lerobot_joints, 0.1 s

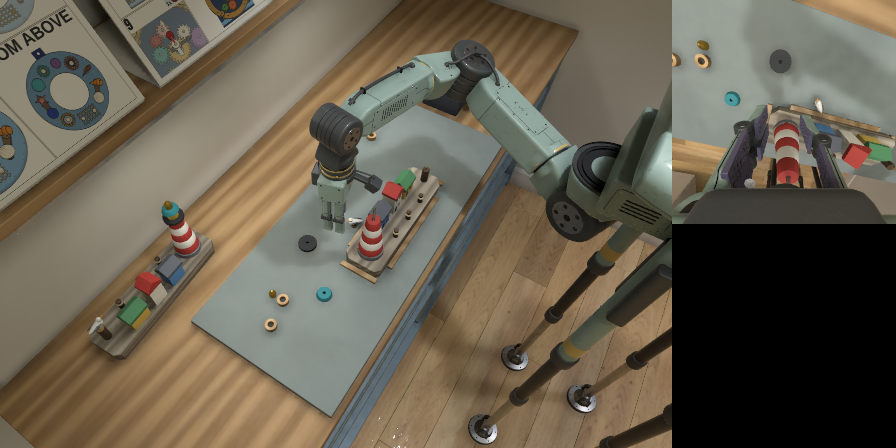R joints 25 105 -77 102 108 -99 65, 646 229 154, -1 0 -100, 26 -97 0, 41. Torso joints 614. Base. Camera 320 730 977, 32 -48 -82, -84 -54 -1
{"j1.pos": 24.6, "j2.pos": 105.0, "j3.pos": -77.2, "j4.pos": 101.8, "j5.pos": 107.8, "j6.pos": -99.3, "j7.pos": 65.3, "grip.pos": 34, "t1.pos": 614.0, "forward.pos": 0.0, "left.pos": 0.0, "turn_left.pos": 0.0}

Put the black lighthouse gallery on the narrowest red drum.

{"j1.pos": 21.3, "j2.pos": 102.2, "j3.pos": -81.0, "j4.pos": 96.0, "j5.pos": 103.1, "j6.pos": -97.6, "j7.pos": 61.5, "grip.pos": 49, "t1.pos": 614.0, "forward.pos": -0.1, "left.pos": 0.0, "turn_left.pos": 0.0}
